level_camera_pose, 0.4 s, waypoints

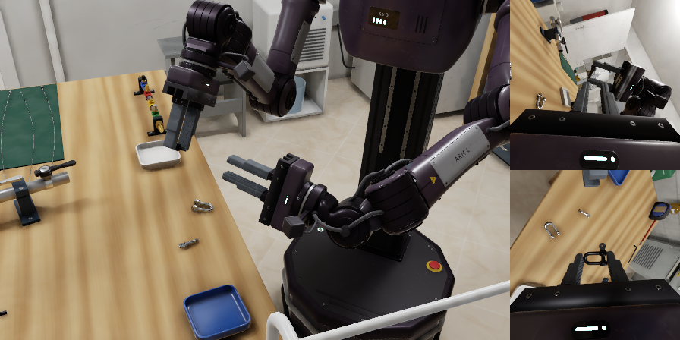R -125 508 796, -27 83 -48, -33 -55 -77, 39. L -29 520 735, -88 -14 46, 27 -94 22, 19. Camera 665, 1 58 82, 100 -1 0
R469627449473583452467445423039 L493630434412486546527406522019

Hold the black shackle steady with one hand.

R468627450472583452469445422029 L480628440412486546530409528019
